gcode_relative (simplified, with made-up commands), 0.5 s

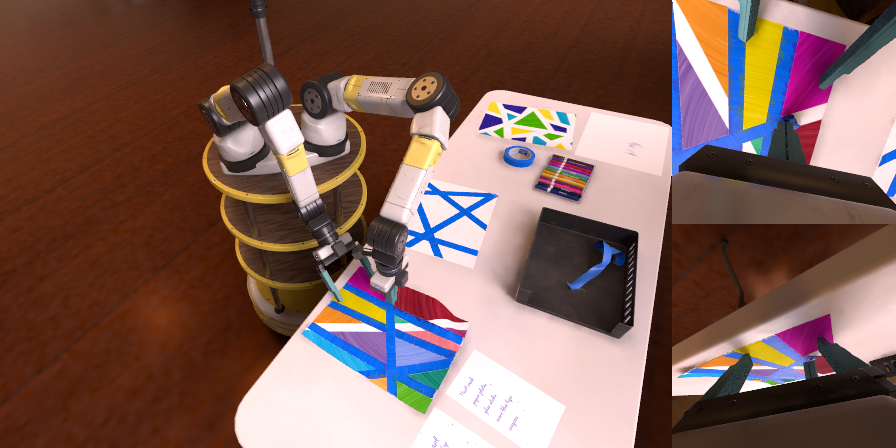R 564 123 18, 64 33 -69, -46 89 0, 110. L 631 208 24, -4 7 -100, -68 73 8, 1. Camera 1220 3 929, -71 9 -70, 19 98 -7

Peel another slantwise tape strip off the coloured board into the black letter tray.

T2 G91 G1 X14.7 Y4.0 Z0.3 A-0.1 B-1.9 C-0.2 S0.0
